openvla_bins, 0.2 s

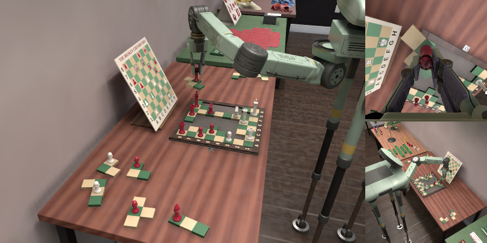R 64 -232 1424, -1 85 53, 98 -9 16, 19. Base. Camera 731, 1 -85 -53

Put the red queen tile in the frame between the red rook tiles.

126 147 96 128 178 160 0 128 128 128
